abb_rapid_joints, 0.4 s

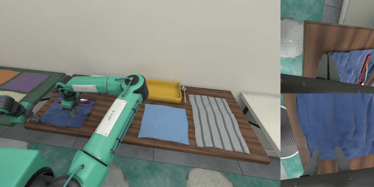R joints 108 22 -105 105 -76 75 -10, 526 -18 66, 1 6 -100, 100 -2 1, 34. L joints 105 57 -109 136 -113 69 -11, 487 203 29, 41 -12 -91, 91 -5 42, 2. Torso joints 473. Base. Camera -41 -431 698, 78 4 -62, 8 -100 4
T_ROB_R: MoveAbsJ [108.2,22.2,-105.1,104.9,-75.8,74.8,-10.0], vmax, fine, tool0;
T_ROB_R: g_MoveTo 33.6;
T_ROB_L: MoveAbsJ [104.9,57.3,-109.4,135.5,-112.9,68.5,-11.1], vmax, fine, tool0;
T_ROB_L: g_MoveTo 1.5;
Set_torso [472.6];
Set_base [0.0,0.0,0.0];

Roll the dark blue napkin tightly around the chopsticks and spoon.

T_ROB_R: MoveAbsJ [108.0,26.7,-106.9,114.3,-78.3,71.2,-4.8], vmax, fine, tool0;
T_ROB_L: MoveAbsJ [104.9,57.2,-109.3,135.5,-112.8,68.6,-11.1], vmax, fine, tool0;
T_ROB_L: g_MoveTo 0.1;
